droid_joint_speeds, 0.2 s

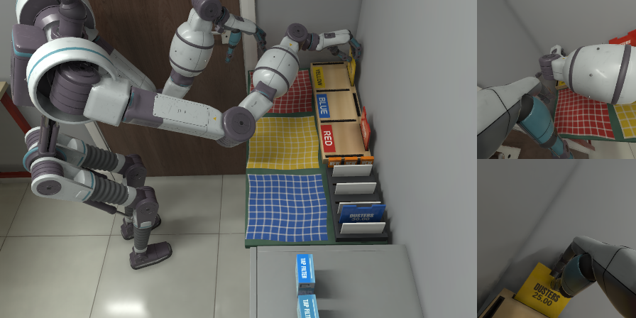R joints 84 18 -52 71 -18 -69 72, 1042 -158 125, 54 -26 -80, 72 -35 60, 2, tips 21 45 153, 30 67 155, 5 67 156. L joints 55 -23 -16 122 -28 -115 1, 654 -28 202, 0 0 -100, -100 0 0, 119, tips 21 14 152, 30 -130 154, 6 -130 154. Torso joints 423. Base. Camera 192 -1179 1125, 20 59 -78, 91 -41 -8

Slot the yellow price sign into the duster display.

[0.00, 0.00, -0.01, -0.01, -0.03, 0.01, 0.01, 1.00, 0.000, 0.000, 0.000, 0.000, 0.000, 0.000, 0.000, 0.000, 0.000, 0.00, 0.00, 0.00, 0.00, 0.00, 0.00, 0.00, 0.00, 0.000, 0.000, 0.000, 0.000, 0.000, 0.000, 0.000, 0.000, 0.000, 0.000, 0.000, 0.000, 0.00]
